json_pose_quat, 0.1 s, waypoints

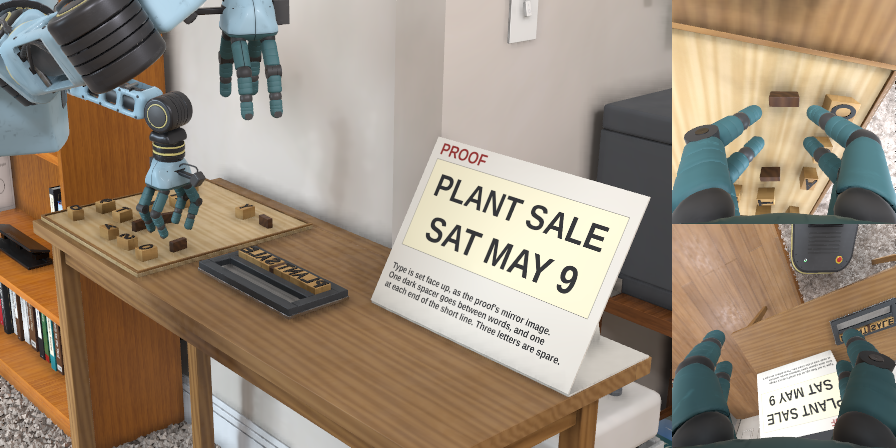R 343 -279 426, 0 0 -100, 0 100 0, 112, tips 19 -66 131, 19 66 131, -19 66 131, -19 -66 131. L 311 298 55, -3 6 -100, -86 -51 0, 43, tips 19 30 131, 19 -29 131, -19 -29 131, -19 29 131. Base. Camera 47 -1586 736, 28 90 -34, 95 -30 0
{"right": {"position": [0.343, -0.279, 0.426], "rotation": [0.001, -0.001, -1.000, 0.001], "gripper": 0.112, "thumb": [0.019, -0.066, 0.131], "index": [0.019, 0.066, 0.131], "middle": [-0.019, 0.066, 0.131], "ring": [-0.019, -0.066, 0.131]}, "left": {"position": [0.311, 0.298, 0.055], "rotation": [0.018, -0.870, 0.493, 0.030], "gripper": 0.043, "thumb": [0.019, 0.030, 0.131], "index": [0.019, -0.029, 0.131], "middle": [-0.019, -0.029, 0.131], "ring": [-0.019, 0.029, 0.131]}, "base": [0.000, 0.000, 0.000]}

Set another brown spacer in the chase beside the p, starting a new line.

{"right": {"position": [0.343, -0.280, 0.425]}, "left": {"position": [0.312, 0.296, 0.042], "ring": [-0.019, 0.030, 0.131]}}
